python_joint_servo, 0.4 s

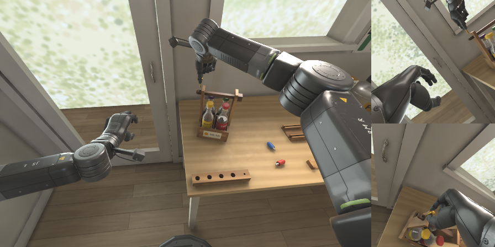R joints 94 17 -85 61 57 -80 63, 664 -123 306, 0 -1 -100, 95 -31 0, 2, tips 15 35 124, 16 59 126, 6 44 71, -9 40 62, -21 39 57. L joints 64 56 -88 130 -8 -67 89, 483 155 220, 58 -8 -81, -80 11 -59, 36, tips 15 -21 124, 24 -72 126, 6 -72 125, -10 -40 66, -21 -39 59. Torso joints 380. Base. Head -5 46. Camera 74 -6 654, 69 -6 -72, -9 -100 0
right.servo_j([1.636, 0.294, -1.478, 1.058, 0.996, -1.396, 1.097])
right.gripper.move(0.002)
right.move_thumb(0.015, 0.035, 0.124)
right.move_index(0.016, 0.059, 0.126)
right.move_middle(0.006, 0.044, 0.071)
right.move_ring(-0.009, 0.040, 0.062)
right.move_little(-0.021, 0.039, 0.057)
left.servo_j([1.118, 0.972, -1.537, 2.271, -0.137, -1.169, 1.553])
left.gripper.move(0.036)
left.move_thumb(0.015, -0.021, 0.124)
left.move_index(0.024, -0.072, 0.126)
left.move_middle(0.006, -0.072, 0.125)
left.move_ring(-0.010, -0.040, 0.066)
left.move_little(-0.021, -0.039, 0.059)
torso.move(0.380)
base.move(0.000, 0.000, 0.000)
head.move(-0.089, 0.802)

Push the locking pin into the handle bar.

right.servo_j([1.607, 0.300, -1.504, 1.103, 0.937, -1.384, 1.158])
right.gripper.move(0.000)
right.move_thumb(0.015, 0.037, 0.124)
right.move_index(0.016, 0.056, 0.125)
right.move_middle(0.006, 0.044, 0.070)
right.move_ring(-0.010, 0.040, 0.062)
left.move_thumb(0.015, -0.020, 0.124)
